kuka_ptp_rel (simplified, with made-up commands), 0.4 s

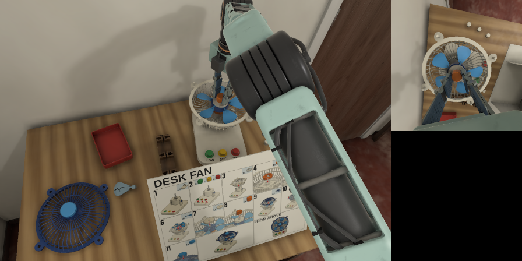R joints -17 65 -38 57 37 68 44, 684 6 174, 0 0 -100, -87 -49 0, 28. Torso joints 442. Base. Camera 124 242 807, 56 -16 -81, -21 -98 4

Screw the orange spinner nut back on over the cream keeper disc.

PTP_REL {A1 -2.30, A2 2.31, A3 -6.90, A4 -0.32, A5 7.14, A6 2.46, A7 44.42}
GRIP(0.0)
